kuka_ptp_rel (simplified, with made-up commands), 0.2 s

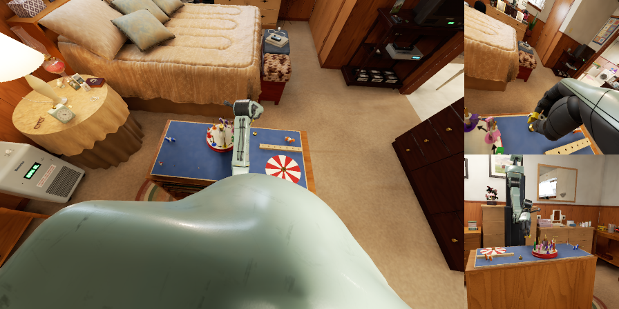R joints -18 19 104 -17 -85 34, 665 153 959, 11 11 -99, 95 -31 7, 11, tips 20 42 148, 30 72 150, 8 73 150, -14 52 67. Torso joints 671. Base. Head 21 62. Camera 70 24 1636, 45 17 -88, 37 -93 0

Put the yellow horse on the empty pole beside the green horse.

PTP_REL {A1 -0.90, A2 -2.43, A3 4.56, A4 6.62, A5 -0.44, A6 -8.97}
GRIP(0.0)
